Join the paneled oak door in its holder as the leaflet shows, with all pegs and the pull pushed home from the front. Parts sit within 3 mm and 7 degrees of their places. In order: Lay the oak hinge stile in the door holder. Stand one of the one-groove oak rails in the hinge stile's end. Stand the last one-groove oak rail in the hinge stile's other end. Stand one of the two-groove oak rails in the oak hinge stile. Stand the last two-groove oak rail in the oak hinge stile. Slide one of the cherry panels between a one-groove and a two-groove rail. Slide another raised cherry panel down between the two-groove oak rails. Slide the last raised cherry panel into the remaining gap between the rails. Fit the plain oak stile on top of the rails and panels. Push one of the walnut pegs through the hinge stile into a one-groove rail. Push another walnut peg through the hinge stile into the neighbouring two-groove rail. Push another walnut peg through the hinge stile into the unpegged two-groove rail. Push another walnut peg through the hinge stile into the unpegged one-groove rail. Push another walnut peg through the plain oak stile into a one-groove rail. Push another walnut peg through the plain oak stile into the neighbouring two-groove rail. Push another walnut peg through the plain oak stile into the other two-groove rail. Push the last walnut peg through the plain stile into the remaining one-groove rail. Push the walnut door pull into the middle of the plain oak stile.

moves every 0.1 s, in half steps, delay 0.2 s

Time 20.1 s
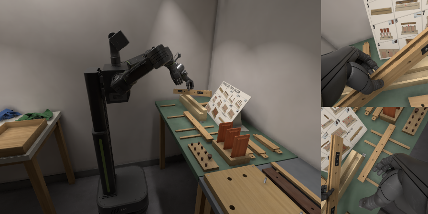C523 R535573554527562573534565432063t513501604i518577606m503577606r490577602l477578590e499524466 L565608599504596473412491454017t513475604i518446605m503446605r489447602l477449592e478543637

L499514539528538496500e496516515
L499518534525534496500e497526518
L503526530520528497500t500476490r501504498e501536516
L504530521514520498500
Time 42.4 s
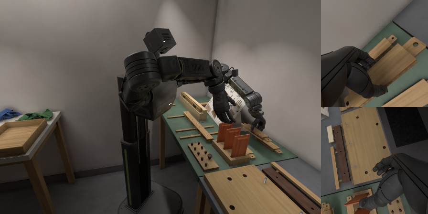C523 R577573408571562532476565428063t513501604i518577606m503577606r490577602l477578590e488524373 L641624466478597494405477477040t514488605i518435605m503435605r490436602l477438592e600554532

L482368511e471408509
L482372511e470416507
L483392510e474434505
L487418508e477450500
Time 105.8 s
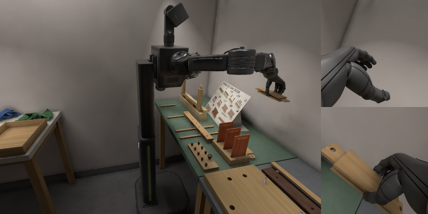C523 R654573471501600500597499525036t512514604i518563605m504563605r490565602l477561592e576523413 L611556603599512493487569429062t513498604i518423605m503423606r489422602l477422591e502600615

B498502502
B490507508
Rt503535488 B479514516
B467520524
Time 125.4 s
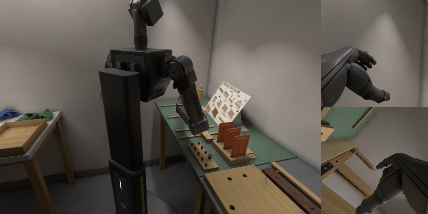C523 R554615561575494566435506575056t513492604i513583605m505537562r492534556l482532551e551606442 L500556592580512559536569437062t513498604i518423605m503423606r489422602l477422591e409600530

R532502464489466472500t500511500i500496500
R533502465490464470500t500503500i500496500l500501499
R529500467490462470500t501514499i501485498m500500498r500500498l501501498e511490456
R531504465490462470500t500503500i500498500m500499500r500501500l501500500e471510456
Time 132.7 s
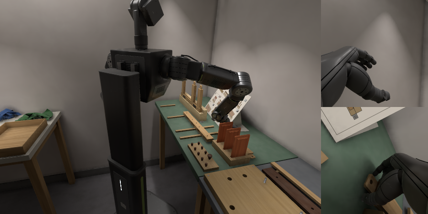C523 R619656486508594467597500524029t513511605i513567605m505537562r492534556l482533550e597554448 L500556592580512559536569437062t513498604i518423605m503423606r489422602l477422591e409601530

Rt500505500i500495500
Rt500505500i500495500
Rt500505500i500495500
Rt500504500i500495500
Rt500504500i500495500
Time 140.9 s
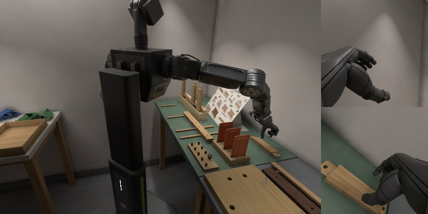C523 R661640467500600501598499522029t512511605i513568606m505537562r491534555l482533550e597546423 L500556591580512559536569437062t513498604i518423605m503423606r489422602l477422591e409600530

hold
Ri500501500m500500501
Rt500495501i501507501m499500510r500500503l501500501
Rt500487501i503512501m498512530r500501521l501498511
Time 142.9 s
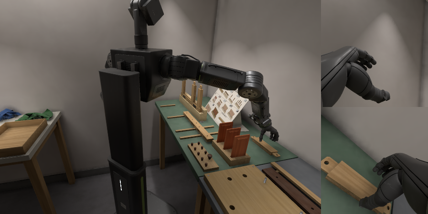C523 R661646467500600501598500522061t513504605i517576605m503577605r490578602l476578591e597549426 L500556591580512559536569437062t513498604i518423605m503423606r489422602l477422591e409600530

hold
R498498499
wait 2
R497502500
R497508500
R499520502
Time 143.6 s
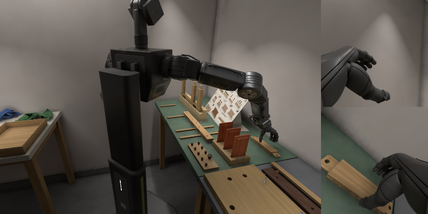C523 R661646467500600501598500522062t512502605i517576605m503577605r490577602l476578590e597550427 L500556591580512559536569437062t513498604i518423605m503423606r489422602l477422591e409600530

R499530502
R498538503
R497538500
R496532502500500500500
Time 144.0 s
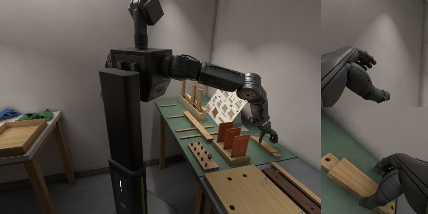C523 R662650467500600501598500522062t512502605i517576605m503577605r490577602l476578590e597553430 L500556591580512559536569437062t513498604i518423605m503423606r489422602l477422591e409600530

R496522499
R496512499
hold
hold
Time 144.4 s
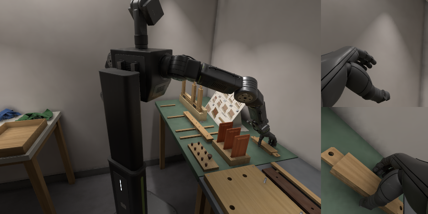C523 R661655467500600501598500522062t512502605i517576605m503577605r490577602l476578590e596557433 L500556591580512559536569437062t513498604i518423605m503423606r489422602l477422591e409600530

Rt500502500i500496500m500497500r500497500l501494501
Rt500505500i500494500m500495500r500495500l501492501
Rm500495500l500493501
Rt500504500i500494500m500495500r500495500l500494500
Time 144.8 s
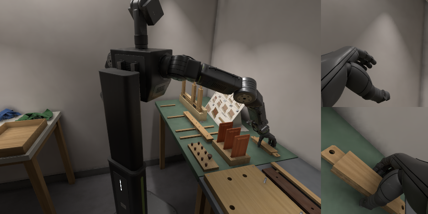C523 R661656467500600501598500522058t513504605i517573605m503575605r490575602l477573592e596557433 L500556591580512559536569438062t513498604i518423605m503423606r489422602l477422591e409600530

Rt500504500i500495500m500495500r500495500l500495500
Rt500504500i500495500m500495500r500495500l500495500
R498498499t500504500i500495500m500495500r500495500l500495500
Rt500504500i500495500m500495500r500495500l500495500
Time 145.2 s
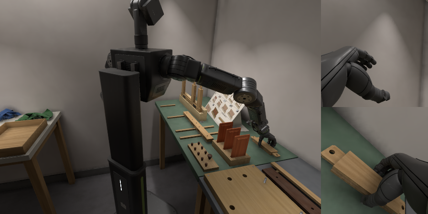C523 R661656467500600501598500522046t513509605i517567605m503569605r490569602l477566592e596557433 L500556591580512559536569438062t513498604i518423605m503423606r489422602l477422591e409600530

Rt500504500i500495500m500495500r500495500l500495500
Rt500499500i501500500m500495500r500495500l500501500
Ri500501500m500495500r500495500l500501500
Rt500502500i500499500m500500499r500499500l500499500
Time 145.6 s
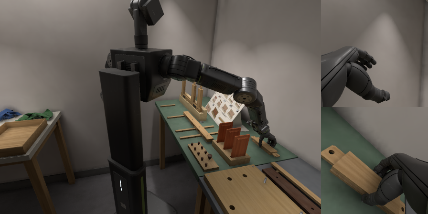C523 R662656467500600501598500522041t513510605i517563605m503563605r490564602l477563592e596557433 L500556591580512559536569438062t513498604i518423605m503423606r489422602l477422591e409600530

Rt501517498i500492499m500498499r500499500l500499500
Rt502531493i500485497m500495498r500497499l500498500
Rt503537489i500481495m500490498r500494499l500498500
Ri499481495m500490497r500493498
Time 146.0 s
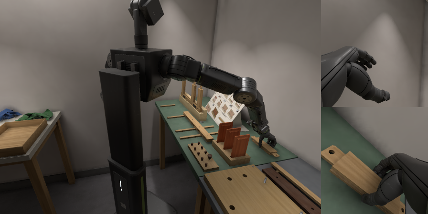C523 R662656467500600501598500522038t513512605i518562605m503562605r490563602l477563592e596557433 L500556591580512559536569438062t513498604i518423605m503423606r489422602l477422591e409600530

Rt502535489i499479494m500488497l500497500
hold
Rt501535488
Rm501489497r501494499l501498500
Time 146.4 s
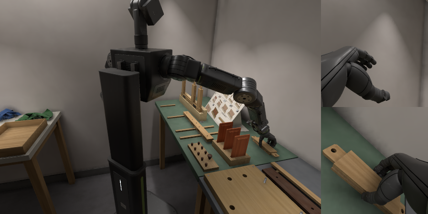C523 R662656467500600501598500522036t514513605i517561605m503561605r489562602l477561592e596557433 L500556591580512559536569438062t513498604i518423605m503423606r489422602l477422591e409600530

hold
R496492499
R496482499
R496462499
R497442498
R494418495
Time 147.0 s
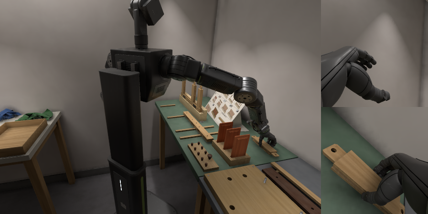C523 R661654467500600501598500522036t514513604i517561605m503561605r489562602l477561592e597555431 L500556591580512559536569438062t513498604i518423605m503423606r489422602l477422591e409600530

R492396491
R487378488
R485366484t499535488l500498500
R482360481
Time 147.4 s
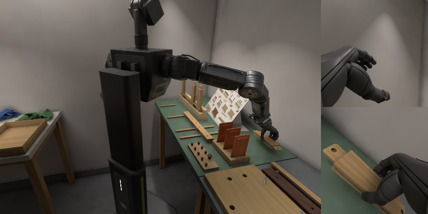C523 R661639466501600500598499522036t514513604i517561605m503561605r489562602l477561592e597545421 L500556591580512559536569438062t513498604i518423605m503423606r489422602l477422591e409600530

R482362481
R482362481
R482360481
R481356478500500503500
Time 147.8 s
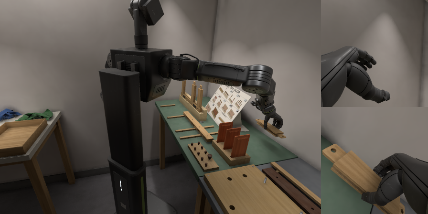C523 R659616463501600500598499521036t513512604i517561605m503561605r489562602l477561592e592538407 L500556591580512559536569438062t513498604i518423605m503423606r489422602l477422591e409600530

R478356476e460496443
R476356472e463502450
R474358471e467508458
R476370472
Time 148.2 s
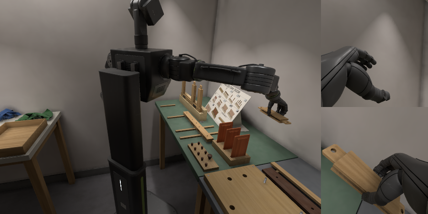C523 R656593460500600501598499521036t513512604i517561605m503561605r489562602l477561592e585536396 L500556591580512559536569438062t513498604i518423605m503423606r489422602l477422591e409600530

R481394476
R484426481
hold
hold
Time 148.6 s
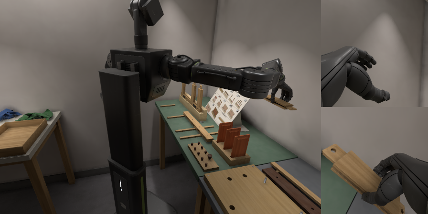C523 R653575455500600501598500521036t513512604i517561605m503561605r489562602l477561592e582537391 L500556591580512559536569438062t513498604i518423605m503423606r489422602l477422591e409600530

hold
hold
hold
B501506501
Rt498536488 B502518503
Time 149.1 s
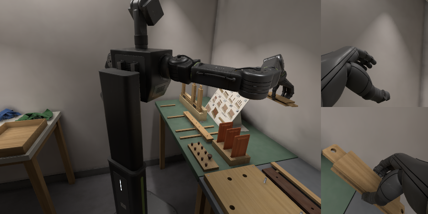C523 R653573455500600501598500521036t513512604i517561605m503561605r489562602l477561592e581537391 L500556591580512559536569437062t513498604i518423605m503423606r489422602l477422591e409600530

B504531506
B505542508
B506551509
B507559511
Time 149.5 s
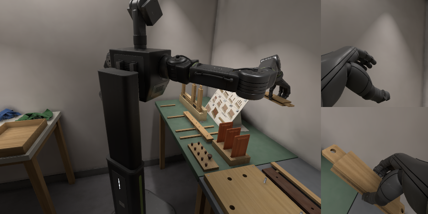C523 R647574462499600501597500523036t512512604i517561605m503561605r489562602l477561592e574537401 L493556597579512560537570438062t513498604i518423605m503423606r489422602l477422591e399600537

B508564512
B508565512
B508564512
B508561511
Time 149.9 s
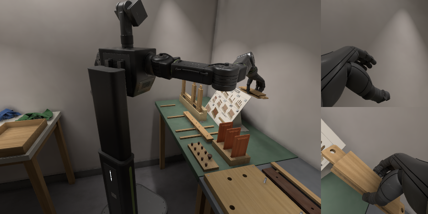C523 R627573486500600500597500526036t512512604i517561605m503561605r489562602l477561592e557537422 L469556616577512563539569439062t513498604i518423605m503423606r489422602l477422591e378600552

B507556510
B505547509
Rt501536488i500481494r501493498 B504536507
B503524504
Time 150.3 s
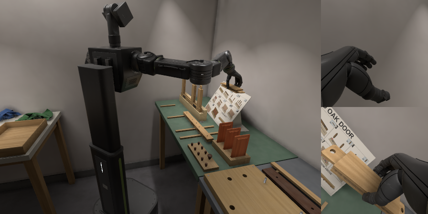C523 R608573508500600500596500529036t512512604i517561605m503561605r489562602l477561592e540537441 L445556633575512565541569440062t513498604i518423605m503423606r489422602l477422591e358600566

B502512502
hold
hold
hold
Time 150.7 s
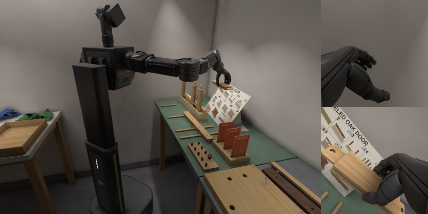C523 R600573516500600500595500530036t512512604i518561605m503561605r490562602l477561592e536537446 L436556639574512566542569441062t513498604i518423605m503423606r489422602l477422591e352600569

hold
hold
hold
hold
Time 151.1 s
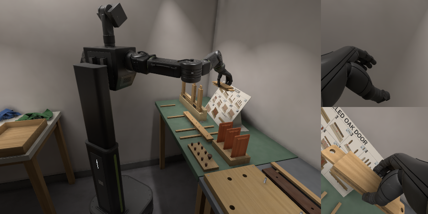C523 R601573515500600501595500530036t512512604i518561605m503561605r490562602l477561592e536537446 L438556638574512566541569441062t513498604i518423605m503423606r489422602l477422591e352600569

hold
R492496514506502505500
R483490537513504510500
R469484569521506518500
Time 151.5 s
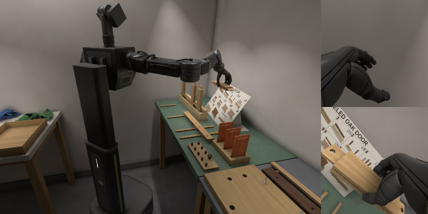C523 R601573515500600501595500530036t512512604i518561605m503561605r490562602l477561592e536537446 L438556638574512566541569441062t513498604i518423605m503423606r489422602l477422591e352600569

R461482593528508526500
R457482605533510529500
R457482608535512531500
R456480609535512531500
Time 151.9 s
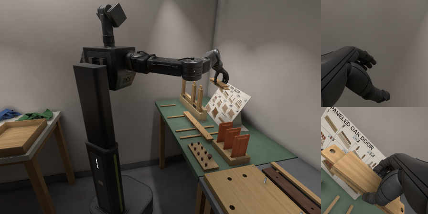C523 R596572527489599513596507527036t512512604i518561605m503561605r490562602l477561592e540535452 L438556638574512566541569441062t513498604i518423605m503423606r489422602l477422591e352600569

R452480611536512532500t502536489i499481495
R451478616537512530500
R450480617539512531500
R450480617539512531500
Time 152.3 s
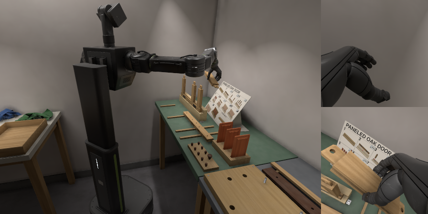C523 R589569546474591533595519523036t513512604i518561605m503561605r490562602l477561592e544533460 L438556638574512566541569441062t513498604i518423605m503423606r489422602l477422591e352600569

R450482617538510533500
R450482617538512533500
R451482616538512533500e514486558
R450484610536512532500e514490558
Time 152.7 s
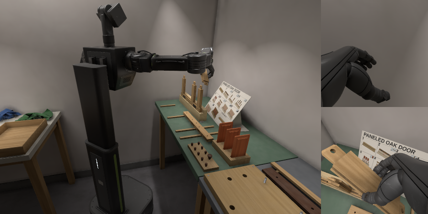C523 R581566566461576552592532522036t513512604i517561605m503561605r490562602l477561592e547531469 L438556638574512566541569441062t513498604i518423605m503423606r489422602l477422591e352600569

R454484603533514532500e513492560
R456486587528514536500
R460488575526516539500
R461492563521516543500
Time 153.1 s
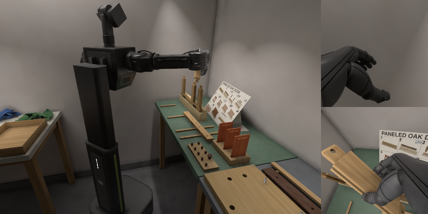C523 R573563585453556568586545523036t513512604i517561605m503561605r490562602l477561592e549530478 L438556638574512566541569441062t513498604i518423605m503423606r489422602l477422591e352600569

R461492559519518544500
R460492557518518543500
R460492560519518544500
R460492560518516543500
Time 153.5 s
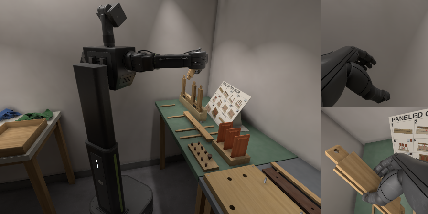C523 R566561598449533579574564522036t512512604i517561605m503561605r490562602l477560592e550531484 L438556638574512566541569441062t513498604i518423605m503423606r489422602l477422591e352600569

R459492559518516546500
R459492559517516545500
R460492557517518545500e499506542
R460492557518516543500e498504543
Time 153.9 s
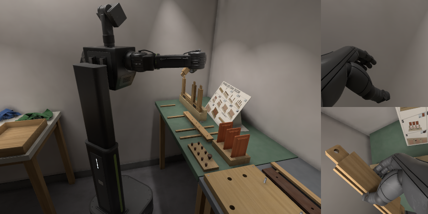C523 R561559607450514586560577522036t512512604i517561605m503561605r490562602l477560592e551532491 L438556638574512566541569441062t513498604i518423605m503423606r489422602l477422591e352600569

R459492555518516543500
R459492555516516542500
R458492556516516542500t502536488r500494499l500498500
R459496555517516545500
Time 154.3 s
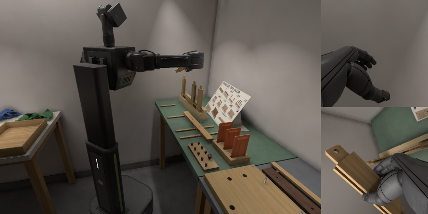C523 R555558617458494590541587526036t512512604i517561605m503561605r490562602l477560592e550533498 L438556638574512566541569441062t513498604i518423605m503423606r489422602l477422591e352600569

R466500549517518545500
R477506538517520545500
R485510526515520544500
R490516520514520545500
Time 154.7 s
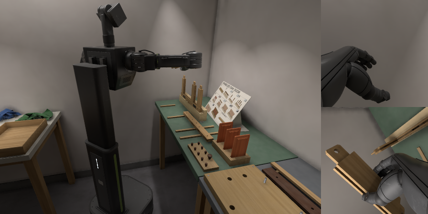C523 R549557626470476592521593531036t512513604i517561605m503561605r490562602l477560592e549534505 L438556638574512566542569441062t513498604i518423605m503423606r489422602l477422591e352600569

R495518516512520544500
R496518515513520542500
R496518515512520541500
R495518516513520542500
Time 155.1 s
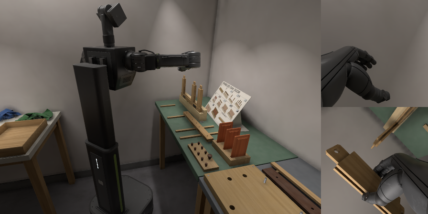C523 R549559630489464592501593537036t512513604i517561605m503561605r490562602l477559592e548534509 L438556638574512566541569441062t513498604i518423605m503423606r489422602l477422591e352600569

R495516516513520542500
R495516516513520542500
R496518515512520544500
R496518515512520544500
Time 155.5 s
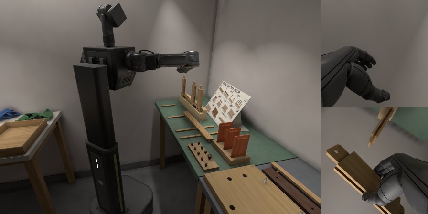C523 R549562633509456590483588545036t512513604i517561605m503561605r490562602l477559592e547535514 L437556638574512566542569441062t513498604i518423605m503423606r489422602l477422591e352600569

R498516516514520545500
R497516518514520545500
R496518515515520544500
R498522509516522542500
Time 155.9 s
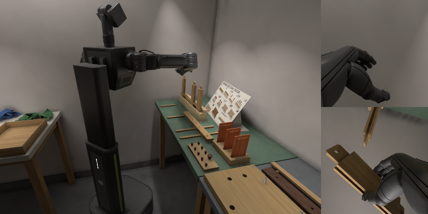C523 R550565636530455584468578553036t512513604i517561605m503561605r490562602l477559592e546539518 L437556638574512566541569441062t513498604i518423605m503423606r489422602l477422591e352600569

R502530501516522539500
R507536490517524538500t503536489i500480494r500494499l499498500
R510542483517524538500
R512548477520526537500
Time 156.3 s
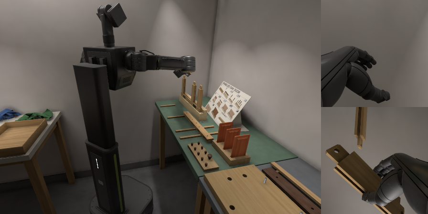C523 R551569637551458575458564564036t512513604i517561605m503561605r490562602l477559592e544545520 L437556639574512566542569441062t513498604i518423605m503423606r489422602l477422591e352600569

R515550474520528537500
R515552474521528536500l500498500
R515552474521528536500
R515552474523528537500
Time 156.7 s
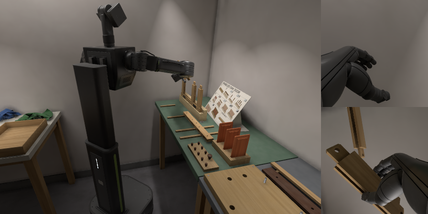C523 R554578633569464562456547576036t513512604i518561605m504560605r490562602l476558592e542553520 L437556638574512566541569441062t513498604i518423605m503423606r489422602l477422591e352600569

R515552474521528538500e481542508
R516550475521528538500e480538510
R516548475520528537500e480536510
R516548475519528534500e480536510
